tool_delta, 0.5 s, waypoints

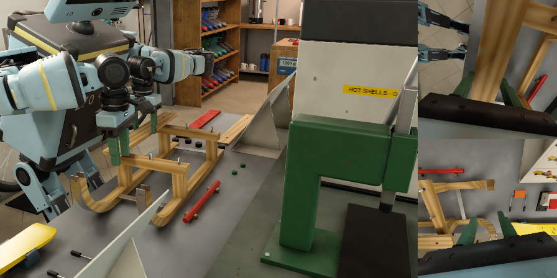R -211 382 835, 1 100 1, -19 1 -98, 46. L -213 449 1197, 0 100 -1, 94 0 -35, 57. Base. Camera 1436, 0 38 93, 100 -1 0

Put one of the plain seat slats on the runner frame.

R500500500 L500500511500500500490
